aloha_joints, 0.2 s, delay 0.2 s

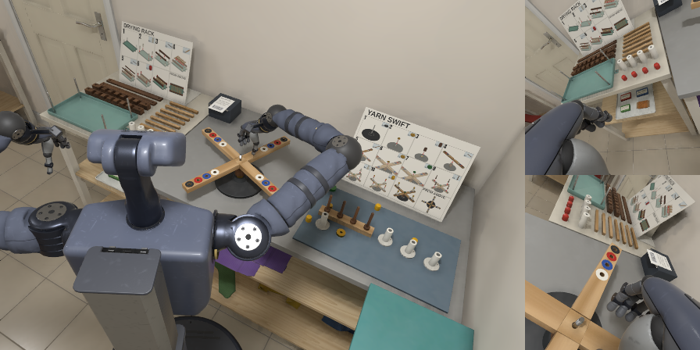R joints -57 131 50 95 120 -38 -8, 590 -210 154, -3 6 -100, 77 64 2, 49, tips 15 14 124, 21 79 125, 4 79 125, -12 80 122, -28 82 110. L joints 81 98 -51 133 90 -82 37, 379 372 242, 0 0 -100, -100 0 0, 96, tips 15 12 123, 21 -106 124, 4 -106 125, -13 -107 122, -28 -104 102. Torso joints 621. Base. Camera -444 -218 1009, 72 -4 -69, 1 -100 7
[1.419, 1.709, -0.885, 2.313, 1.571, -1.426, 0.640, 1.00, 0.015, 0.012, 0.123, 0.021, -0.106, 0.124, 0.004, -0.106, 0.125, -0.013, -0.107, 0.122, -0.028, -0.104, 0.102, -0.992, 2.295, 0.875, 1.653, 2.088, -0.664, -0.140, 0.51, 0.015, 0.014, 0.124, 0.021, 0.079, 0.125, 0.004, 0.079, 0.125, -0.012, 0.080, 0.122, -0.028, 0.082, 0.110, 0.621, 0.000, 0.000, 0.000]

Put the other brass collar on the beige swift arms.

[1.419, 1.709, -0.884, 2.313, 1.572, -1.426, 0.641, 1.00, 0.015, 0.012, 0.123, 0.021, -0.106, 0.124, 0.004, -0.106, 0.125, -0.013, -0.107, 0.122, -0.028, -0.104, 0.102, -0.984, 2.293, 0.879, 1.651, 2.093, -0.676, -0.143, 0.51, 0.015, 0.014, 0.125, 0.022, 0.080, 0.125, 0.004, 0.079, 0.125, -0.012, 0.080, 0.122, -0.028, 0.082, 0.110, 0.621, 0.000, 0.000, 0.000]
